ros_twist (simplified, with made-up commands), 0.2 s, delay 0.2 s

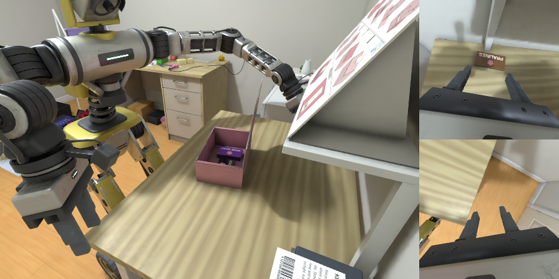R 435 -340 162, 18 0 -98, 70 -71 13, 45. L 631 379 103, 69 -3 -72, -3 -100 2, 76. Base. Camera 729 -413 473, -49 70 -52, 82 57 -1

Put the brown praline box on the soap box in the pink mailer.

right_twist: {linear: {x: 0.000, y: 0.000, z: 0.000}, angular: {x: 0.00, y: 0.00, z: 0.00}}
right_gripper: {position: 0.045}
left_twist: {linear: {x: 0.008, y: -0.003, z: -0.010}, angular: {x: 0.00, y: 0.00, z: 0.04}}
left_gripper: {position: 0.076}
cmd_vel: {linear: {x: 0.000, y: 0.000}, angular: {z: 0.00}}
